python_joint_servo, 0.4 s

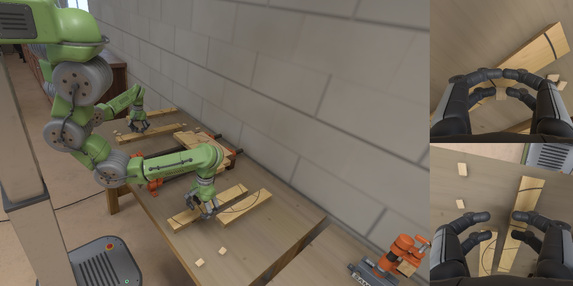R joints 35 -22 48 84 125 141 -11, 360 -396 116, 0 0 -100, -19 98 0, 32, tips 18 -24 131, 18 24 131, -18 24 130, -18 -24 131. L joints 23 4 17 82 134 128 71, 461 356 55, 0 1 -100, -76 65 0, 0, tips 18 8 130, 18 -5 130, -18 -16 131, -18 16 131. Torso joints 803. Base. Camera -70 -861 807, 60 61 -52, 76 -64 13
right.servo_j([0.617, -0.391, 0.846, 1.459, 2.180, 2.466, -0.195])
right.gripper.move(0.032)
right.move_thumb(0.018, -0.024, 0.131)
right.move_index(0.018, 0.024, 0.131)
right.move_middle(-0.018, 0.024, 0.130)
right.move_ring(-0.018, -0.024, 0.131)
left.servo_j([0.393, 0.068, 0.293, 1.423, 2.342, 2.229, 1.244])
left.gripper.move(0.000)
left.move_thumb(0.018, 0.008, 0.130)
left.move_index(0.018, -0.005, 0.130)
left.move_middle(-0.018, -0.016, 0.131)
left.move_ring(-0.018, 0.016, 0.131)
torso.move(0.803)
base.move(0.000, 0.000, 0.000)

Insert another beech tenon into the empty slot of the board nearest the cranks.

right.move_middle(-0.018, 0.025, 0.130)
left.servo_j([0.151, 0.067, 0.310, 1.419, 2.340, 2.245, 1.164])
left.move_thumb(0.018, 0.007, 0.129)
left.move_index(0.018, -0.003, 0.128)
left.move_middle(-0.018, -0.011, 0.129)
left.move_ring(-0.018, 0.011, 0.129)
